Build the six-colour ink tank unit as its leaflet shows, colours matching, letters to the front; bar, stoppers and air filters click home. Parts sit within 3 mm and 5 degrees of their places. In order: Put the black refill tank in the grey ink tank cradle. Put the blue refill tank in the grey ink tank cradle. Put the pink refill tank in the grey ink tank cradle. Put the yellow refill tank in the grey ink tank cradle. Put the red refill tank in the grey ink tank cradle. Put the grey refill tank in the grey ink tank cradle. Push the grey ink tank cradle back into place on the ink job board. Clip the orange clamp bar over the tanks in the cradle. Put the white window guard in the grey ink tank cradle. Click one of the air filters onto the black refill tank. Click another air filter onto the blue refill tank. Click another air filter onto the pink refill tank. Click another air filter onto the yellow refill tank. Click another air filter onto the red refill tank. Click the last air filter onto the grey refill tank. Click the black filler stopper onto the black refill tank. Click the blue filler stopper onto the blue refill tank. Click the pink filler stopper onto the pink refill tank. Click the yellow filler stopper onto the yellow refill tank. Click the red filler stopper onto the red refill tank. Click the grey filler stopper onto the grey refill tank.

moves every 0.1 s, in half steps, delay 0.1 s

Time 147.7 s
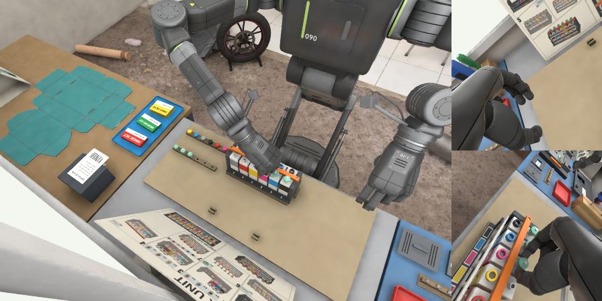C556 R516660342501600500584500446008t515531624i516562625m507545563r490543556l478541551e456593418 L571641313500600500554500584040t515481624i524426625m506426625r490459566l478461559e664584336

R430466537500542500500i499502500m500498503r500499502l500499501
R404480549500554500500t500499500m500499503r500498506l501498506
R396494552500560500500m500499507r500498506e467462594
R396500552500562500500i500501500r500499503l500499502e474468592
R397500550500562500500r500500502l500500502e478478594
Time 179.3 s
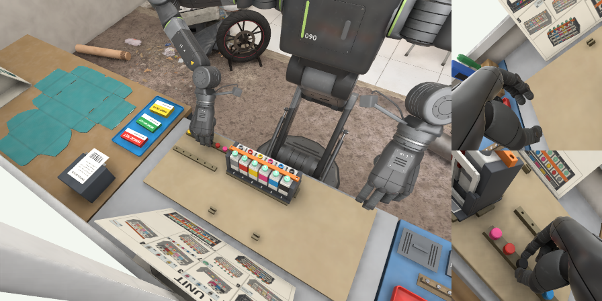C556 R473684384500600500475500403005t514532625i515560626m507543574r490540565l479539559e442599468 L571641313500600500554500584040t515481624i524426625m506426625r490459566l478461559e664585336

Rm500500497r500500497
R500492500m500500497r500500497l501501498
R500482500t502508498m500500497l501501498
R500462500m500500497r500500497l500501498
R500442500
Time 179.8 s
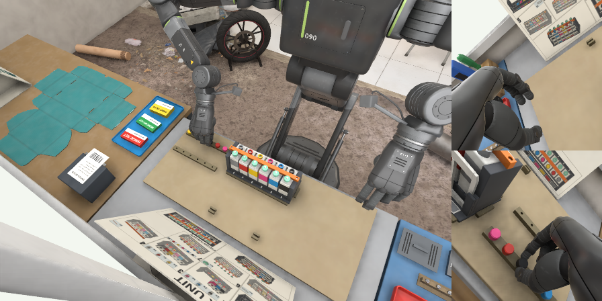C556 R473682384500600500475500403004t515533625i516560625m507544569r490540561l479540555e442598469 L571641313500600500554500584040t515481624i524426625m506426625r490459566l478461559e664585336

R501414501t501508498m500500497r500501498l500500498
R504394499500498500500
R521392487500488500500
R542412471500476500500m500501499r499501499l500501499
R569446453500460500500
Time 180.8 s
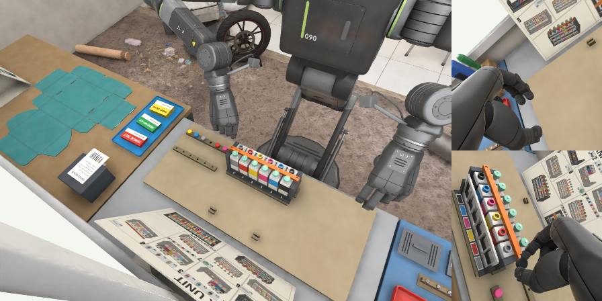C556 R496653368500600500522500402005t515533625i516560625m507545565r490542557l478541552e444583451 L571641313500600500554500584040t515481624i524426625m506426625r490459566l478461559e664585336

R596498434499444499500
R600498433499444499500e547500386
R597498433499444499500e553510392
R596500434499444499500
R580510447499454499500
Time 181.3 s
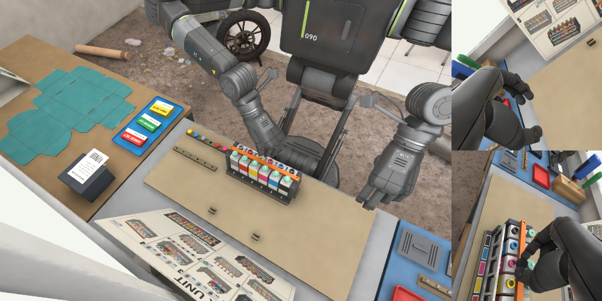C556 R520653351500600501563500422005t515533625i516560625m507545565r490542557l478541552e455582421 L571641313500600500554500584040t515481624i524426625m506426625r490459566l478461559e664584336

R562518460497464500500
R531522480497480500500
R510520496
hold
R497502503
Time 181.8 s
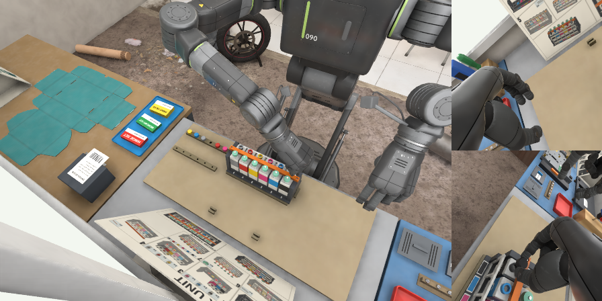C556 R536658340500600500585500447005t515533625i516560625m507545565r490542557l478541552e463591408 L571641313500600500554500584040t515481624i524426625m506426625r490459566l478461559e664585336

hold
hold
hold
hold
R499498504
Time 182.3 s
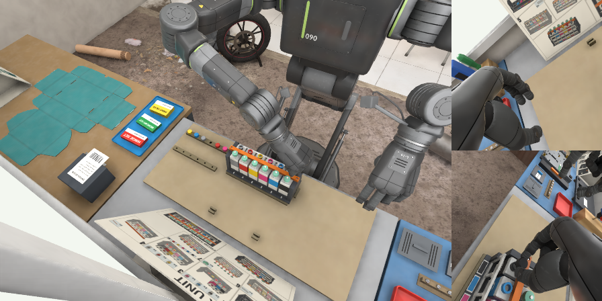C556 R536658340500600500584500446005t515533625i516560625m507545565r490542557l478541552e463592408 L571641313500600500554500584040t515481624i524426625m506426625r490459566l478461559e664585336

R497498506
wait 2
R500498503
hold
R500500503
R499502501
R499504501
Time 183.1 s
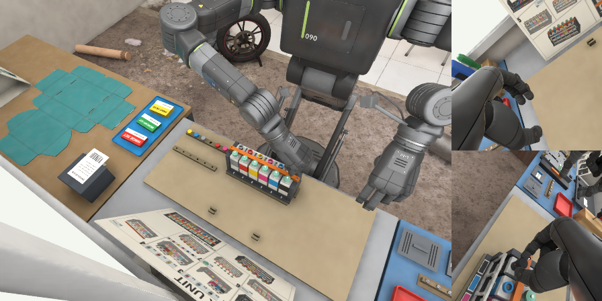C556 R535659340500600500584500446005t515533625i516560625m507545565r490542557l478541552e463592408 L571641313500600500554500584040t515481624i524426625m506426625r490459566l478461559e664585336

R499506501
R500508503
R500508503
hold
hold
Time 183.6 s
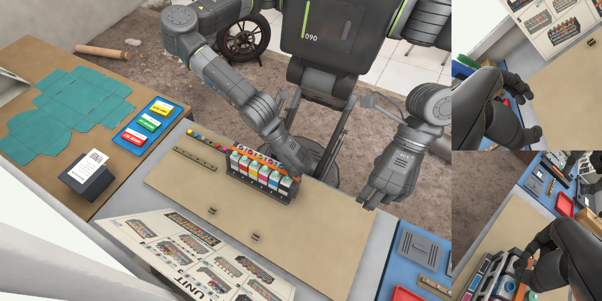C556 R535661340500600500584500446005t515533625i516560625m507545565r490542557l478541552e463593408 L571641313500600500554500584040t515481624i524426625m506426625r490459566l478461559e664585336

hold
R500500503t500504499i500496499
R499502501t499500500i500499500
Rt500499500i500501500
Rt500498500i500502500
R499496504t501498500i500502500
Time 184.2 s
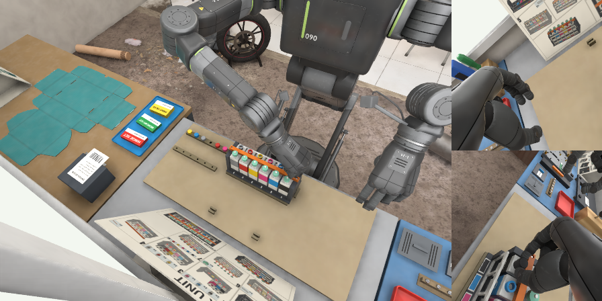C556 R535661340500600500584499446006t515532625i515561626m507545565r490542557l478541552e463594408 L571641313500600500554500584040t515481624i524426625m506426625r490459566l478461559e664585336

R499492504t500497500i499503500
R500480503m500500502r500499502l500499501e500486500
R501472504i500502500m500498504r500500503l500500503e501482499
R500478506m500500503r500499503l500499503e500484500 Le503498500
Rm500500502
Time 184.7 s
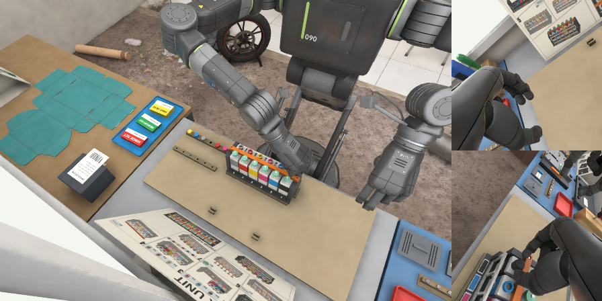C556 R535658340500600500584500446011t515528625i515564626m507544567r490541559l478541553e463591408 L571641313500600500554500584040t515481624i524426625m506426625r490459566l478461559e664585336

Rm499500502r500500502l500500502
Rm499500502r500500502l500500502
Rt500504500i500496500m499500506r500500505l501499504
R501496501t500506500i500494500m500500505r500499504
R501494501t500506500i500494500
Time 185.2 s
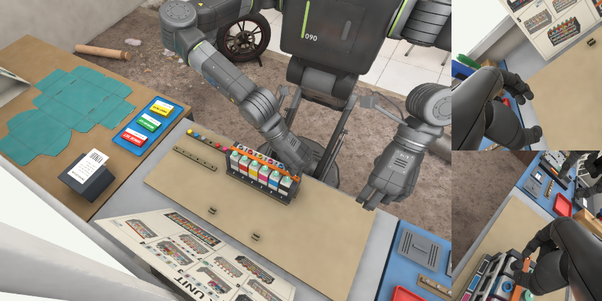C556 R535657341500600500584500446010t515529625i515564626m506544571r490541563l478540557e463591408 L571641313500600500554500584040t515481624i524426625m506426625r490459566l478461559e664584336

R500494503t500506500i501493500
Rt500506500i501494500
Rt500506500i501493500
R499500501t500506499i501494499
R499502501
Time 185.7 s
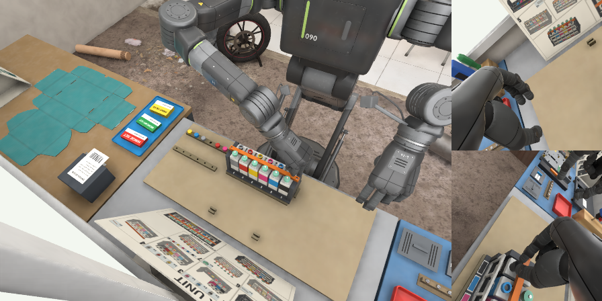C556 R535657341500600500584500446000t515539625i516554626m506543574r490540566l479539559e463590408 L571641313500600500554500584040t515481624i524426625m506426625r490459566l478461559e664584336

R500504503t500508497i501492497m500500498r500501498l500500499
R499510504t500506498i501493498m500500497r500500497l501500497
R499516504t500505499i500495499m500500497r500500497
R499520504m500500497r500500497l501500497
R497526506t501508497i501492497m500500497l500501498
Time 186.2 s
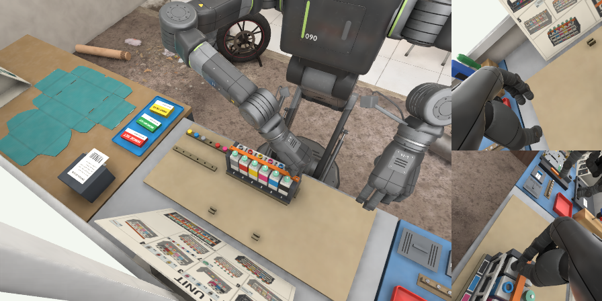C556 R535658340500600499584499446000t515541624i517552626m506544572r490540564l479539557e463591408 L571641313500600500554500584040t515481624i524426625m506426625r490459566l478461559e664584336

R496528504t501508497m500500497r500501498
Rl500501499
Rr500501499
hold
R494520506i501494498
R494500506t501504498i500499499m500500501r500500501l500499501
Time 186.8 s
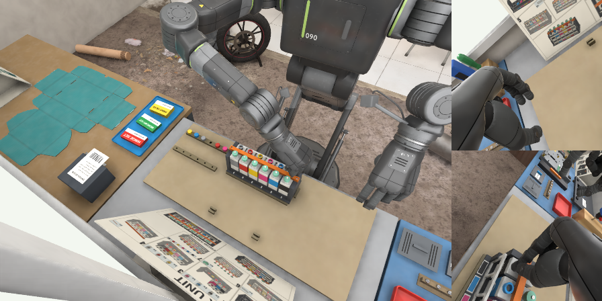C556 R536659340501600498584499446000t515540624i517550625m506544568r490541560l479541555e463592408 L572641313500600500554500584040t515481624i524426625m506426625r490459566l478461559e664584336

R489478509503502500500t501495500i499511502m500500504r500499503l500500502
R461466529500518500500t500490500i498514500m500500506r500498504l500500502e472464537
R428466553500534500500t500491500i498515500l500500502e451444573 Le500500500
R404480571500544500500t500493500i499508498r500500502l500500502e440446601
R395486576499548499500
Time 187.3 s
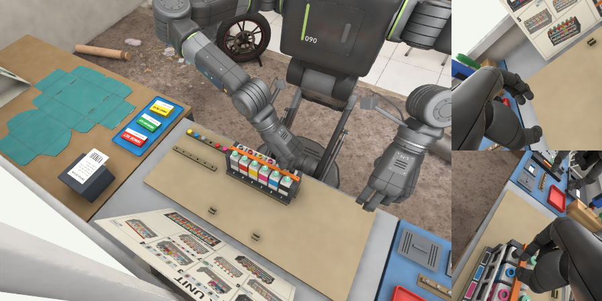C556 R528655346500600500577500436005t515532624i515561626m506544573r490539564l478540557e457586416 L571642312500600501554499584040t515481624i524426625m506426625r490459566l478461559e664585336

R393502577501550499500i500501500r500501501l500500501
R395500573501552501500r500500501
R395500573501552501500r500500501
R393500574500550500500l501499501e477508626
R393500574501550499500
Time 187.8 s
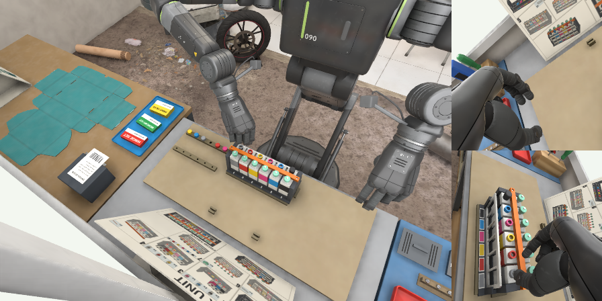C556 R500653365500600499541499409010t515529624i515564625m506544574r490540566l478540558e445582448 L571641313500600500554500584040t515481624i524426625m506426625r490459566l478461559e664585336

R392500576503552500500
R393500574501552501500
R392502573501550501500
R397518570501548501500
R413542560501540501500
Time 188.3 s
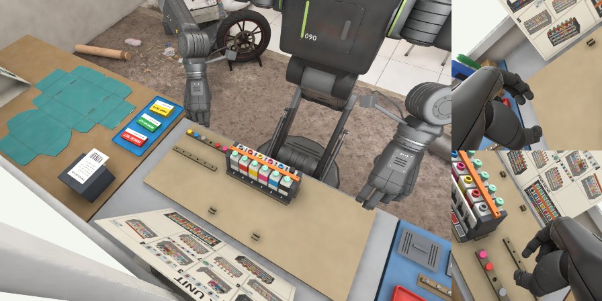C556 R472654385501600499495499400010t515529624i515564625m506544574r490540566l479539559e445589481 L571641313500600500554500584040t515481624i524426625m506426625r490459566l478461559e664585336

R444580537501526501500
R476608513
R497608500
R501590499501500501500
R501558499
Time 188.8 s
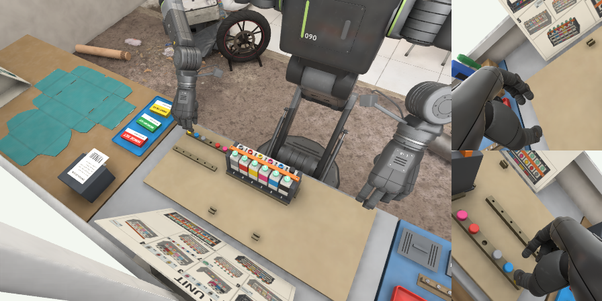C556 R459675393501600499476500403010t515529624i515564625m506544574r490540566l479539559e446596487 L571641313500600500554500584040t515481624i524426625m506426625r490459566l478461559e664585336

R503532500
R503512500
hold
hold
R500500500
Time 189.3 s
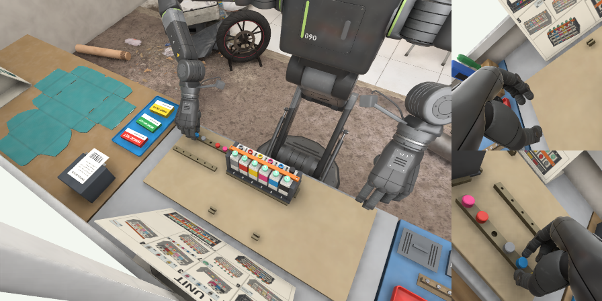C556 R459683393500600500475500403010t515529624i515564625m506544574r490540566l479539559e445598484 L571641313500600500554500584040t515481624i524426625m506426625r490459566l478461559e664585336

Rt500502500i500498500
Rt500504500i500496500
R501500499t500504500
Rt500504500i500496500
Rt500499500i500499500
R500500500t501504499i501496499m500500499r500500499l500500499
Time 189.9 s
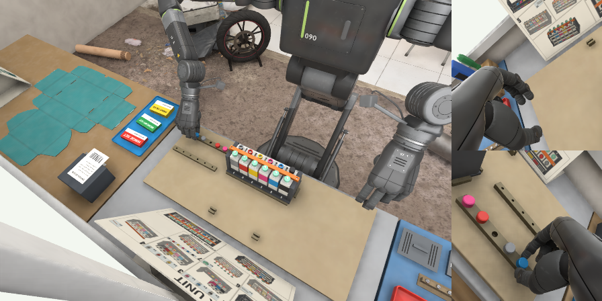C556 R460684393500600500475500403006t515532624i515561625m506544574r490540566l479539559e445599483 L571641313500600500554500584040t515481624i524426625m506426625r490459566l478461559e664585336

Rt501507498i501494498m500500497r500500497l500500497
hold
R500498500i501494498m500500497r500500497l501500497
R500492500t500507498m500500497r500500497l501501498
R500480500m500500497r500500497l501501498
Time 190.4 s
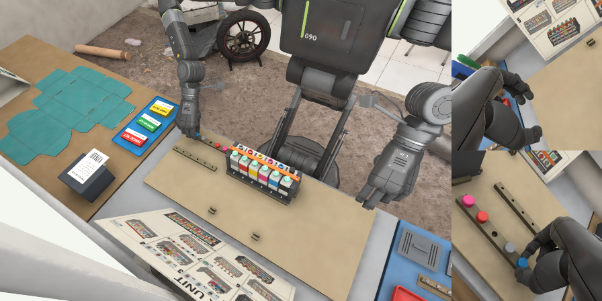C556 R459684393500600500475500403005t515532624i516560625m506544571r490540563l479539556e445599483 L571641313500600500554500584040t515481624i524426625m506426625r490459566l478461559e664585336

R500460500m500500497r500500497l500500498
R503440500
R500410500m500500497r500501498l500501498
R506388497500498500500
R528394483500486500500e501474504 Le500502500
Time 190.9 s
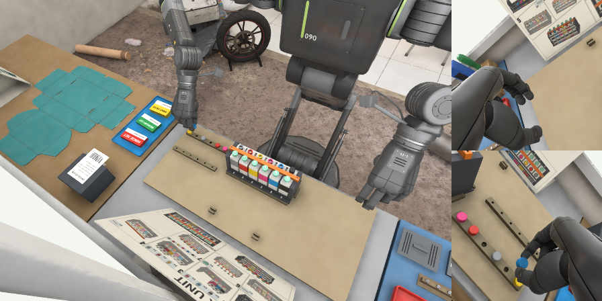C556 R459668393500600499475499403004t515533624i516560625m507544566r491540559l479541553e446596488 L571641313500600500554500584040t515481624i524426625m506426625r490459566l478461559e664585336

R555416464501472499500t501506498m500501499r499501499e493468465
R579454443503458500500e480466429
R597484430500448500500e479468401
R605498424500444500500
R605498424500446500500
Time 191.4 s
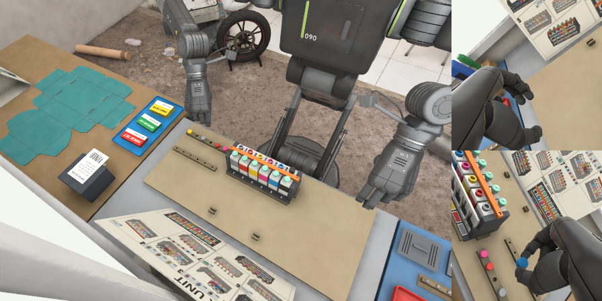C556 R478654380500600500509500400005t515533624i516560625m507545565r490541558l479541552e444588477 L571641313500600500554500584040t515481624i524426625m506426625r490459566l478461559e664585336

R605498427499446499500
R604498428499444499500e515484371
R605498427499444499500e524488370
R604498428499446499500e534494374
R604500428499446499500
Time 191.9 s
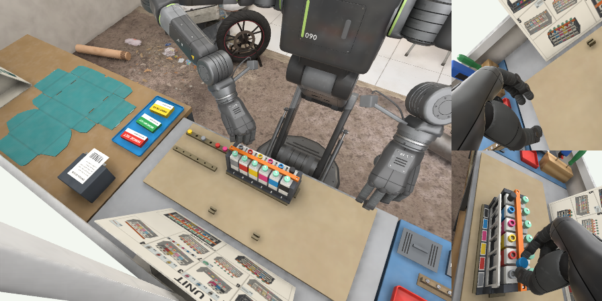C556 R505654361500600501556501417005t515533624i516560625m507545565r490541558l479541552e446583443 L571641313500600500554500584040t515481624i524426625m506426625r490459566l478461559e664585336

R601500431499448499500
R589506441499454499500t502506499r500501499
R569516456499464499500
R537520477497480500500
R511520494
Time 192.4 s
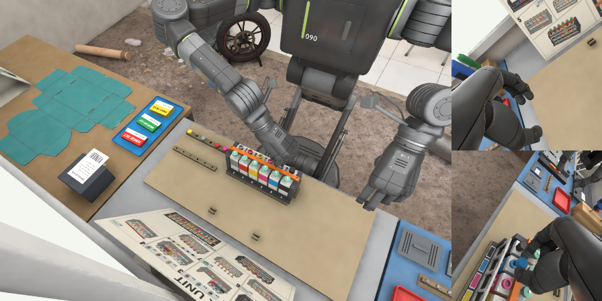C556 R528656345500600501584500446005t516533624i516560625m507545565r490542557l479541552e457590416 L572641313500600500554500584040t515481624i524426625m506426625r490459566l478461559e664585336

R497512503
hold
hold
hold
hold
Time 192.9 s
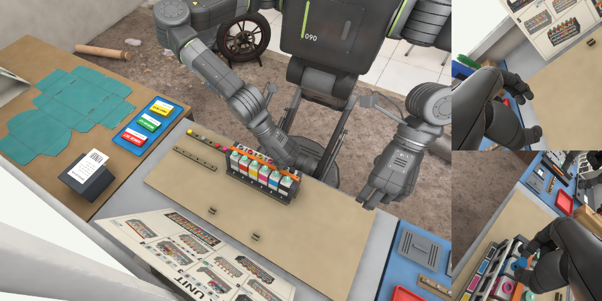C556 R528659345500600500584500446005t516533624i516560625m507545565r490542557l479541552e458592414 L571641313500600500554500584040t515481624i524426625m506426625r490459566l478461559e664585336

R499500501e501494499
R497504503
R497506503
R499508501
R499508501
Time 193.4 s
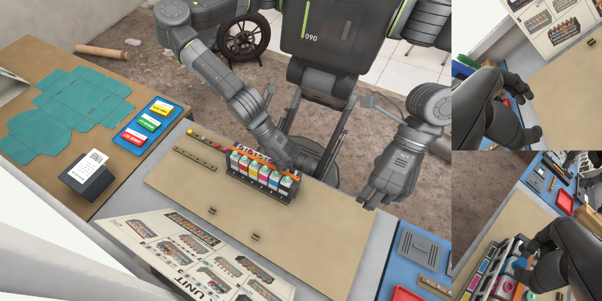C556 R528660345500600500584500446005t516533624i516560625m507545565r490542557l479541552e459592414 L571641313500600500554500584040t515481624i524426625m506426625r490459566l478461559e664585336

R500506503
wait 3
R500500503t500503499i500497499
Rt501500500i500499500
R499500501t500499500i500501500
Rt500498500i500502500
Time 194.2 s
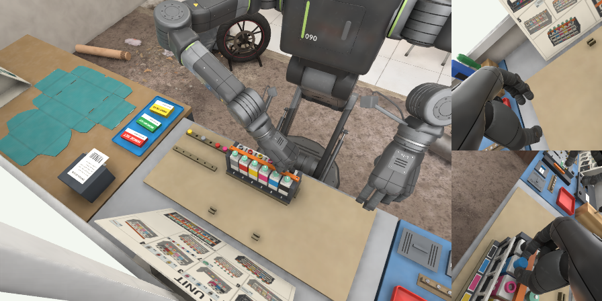C556 R528661344500600500584500446006t516532624i516560625m507545565r490542557l479541552e459593413 L571641313500600500554500584040t515481624i524426625m506426625r490459566l478461559e664585336

R499498504i500502500
R499492504
R499480504
R500470506i500501500m500500502r500499502l500499501
R500478506t499499500i499502500m500501503r500499504l500499504
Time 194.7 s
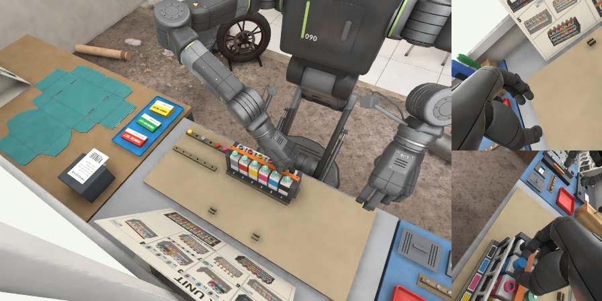C556 R528660345500600500584500446009t516530624i516562625m507545565r490542557l479541552e458592414 L571641313500600500554500584040t515481624i524426625m506426625r490459566l478461559e664585336

Rm500499506l500499503
Rm500499504
R500498503r500500502l500500502
Rt500502500i500498500m500499504r500499505l501499504
R500496503t500505500i501496500
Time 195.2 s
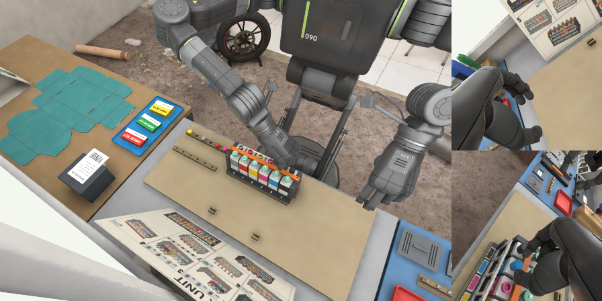C556 R528657345500600500584500446010t515529624i515565625m507544570r490541562l478540556e458591414 L571641313500600500554500584040t515481624i524426625m506426625r490459566l478461559e664585336

R499494504i501496500
Rt499504500i500495500l500500501
Rt500504500i500496500
R499498501i500495500
R499500501t500504500i501495500
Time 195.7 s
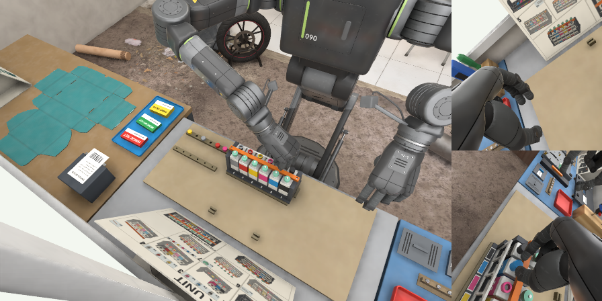C556 R528657345500600500584500446001t515535624i516559625m507543574r490540566l479539560e458591414 L571641313500600500554500584040t515481624i524426625m506426625r490459566l478461559e664585336

Rt500504500i501495500
R500502503t500504500i501495500
R500510503t500504500i500496500
R499518504t500501499
R499522504t500507498i501492497m500500499r500500499l500500499
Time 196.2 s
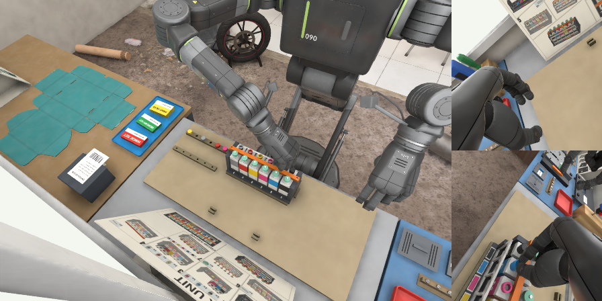C556 R528658345500600500584500446000t515540625i517553626m507543574r490540566l479539560e458592414 L571641313500600500554500584040t515481624i524426625m506426625r490459566l478461559e664585336

R496526504t501512496i502489496m500500497r500500497l501500497
R496526504t501514496i502488495
Rm500500497r500500497l501501497e500506500
Rm500500497r500500497l501500497
Rm500500497r500500497l500500498
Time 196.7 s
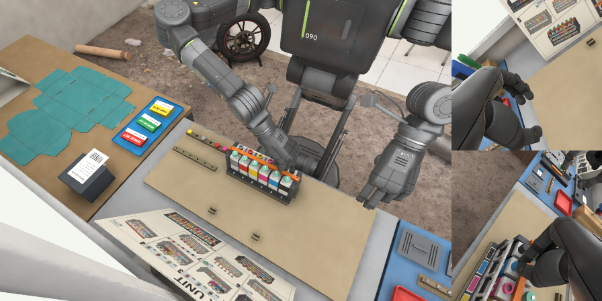C556 R529659345500600498584499446000t515539625i517550625m507543571r490540563l479539557e458592414 L572641313500600500554500584040t515481624i524426625m506426625r490459566l478461559e664585336

R494520506l500500498
R494500506t501508497i501495498m499500500r500501500l500501500
R492480509503504500500t500497499i499509501m500500504r500500502l500500502
R468468524501526499500t500490500i498514501m500500506l500501504e478458537
R440464544500550500500t500490500i498515501r500500502l500500503 Le501494501
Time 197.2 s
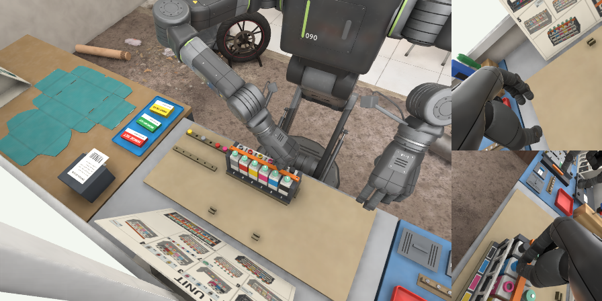C556 R528658345500600500584500446000t515539624i517550625m506543569r490540561l479540555e458591415 L572641313500600500554500584040t515481624i524426625m506426625r490459566l478461559e664585336

R423478561500564500500i499510499r500500502
R417488567500570500500r500500502l500500501
R416500566500572500500r500500502l500500501
R414500562500574500500r500500502
R414500562500576500500l500499501
